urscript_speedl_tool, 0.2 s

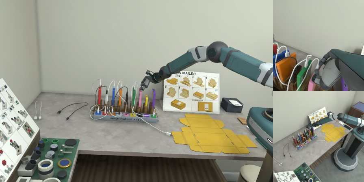R 78 531 1394, -51 86 1, -9 -6 99, 2, tips 19 34 107, 18 57 108, 7 45 63. Base. Camera 707, 4 37 93, 100 -10 0

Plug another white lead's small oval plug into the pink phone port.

speedl(in_tool([-0.005, -0.003, 0.017, -0.01, -0.04, -0.08]), a=5)
rq_move(254)
set_thumb([0.000, 0.000, 0.000])
set_index([0.000, 0.000, 0.000])
set_middle([0.000, 0.000, 0.000])
set_base([0.000, 0.000, 0.00])
